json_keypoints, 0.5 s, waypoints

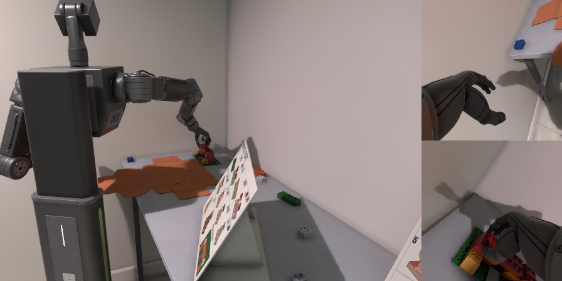R 642 -324 62, 1 -1 -100, 48 -88 2, 25, tips 12 20 104, 20 57 105, 3 57 104, -9 36 47, -18 35 43. L 340 200 68, 0 0 -100, -100 0 0, 49, tips 13 -8 104, 20 -70 106, 5 -70 105, -8 -34 55, -18 -33 50. Base. Camera -1030 -656 570, 95 16 -27, 17 -99 0
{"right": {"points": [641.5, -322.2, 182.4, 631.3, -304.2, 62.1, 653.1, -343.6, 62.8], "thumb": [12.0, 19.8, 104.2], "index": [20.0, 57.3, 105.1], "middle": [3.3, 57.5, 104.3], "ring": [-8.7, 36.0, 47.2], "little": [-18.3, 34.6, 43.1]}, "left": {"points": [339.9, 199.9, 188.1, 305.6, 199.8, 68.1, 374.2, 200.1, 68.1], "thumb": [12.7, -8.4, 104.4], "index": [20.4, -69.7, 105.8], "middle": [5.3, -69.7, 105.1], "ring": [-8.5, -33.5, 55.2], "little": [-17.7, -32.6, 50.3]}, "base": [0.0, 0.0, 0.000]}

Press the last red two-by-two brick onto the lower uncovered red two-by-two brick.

{"right": {"points": [642.5, -322.3, 181.6, 630.9, -303.8, 61.3, 653.5, -344.8, 61.9], "thumb": [12.1, 18.7, 104.1], "index": [20.0, 58.4, 105.1], "middle": [3.3, 58.9, 104.6], "ring": [-9.0, 35.4, 46.9], "little": [-17.9, 34.6, 43.0]}, "left": {"points": [341.8, 199.2, 187.7, 307.0, 199.2, 67.8, 376.2, 199.4, 67.7], "thumb": [12.7, -8.5, 104.4], "index": [19.5, -69.9, 105.7], "middle": [5.6, -69.9, 105.1], "little": [-17.7, -32.9, 49.9]}, "base": [-0.1, -0.1, 0.000]}
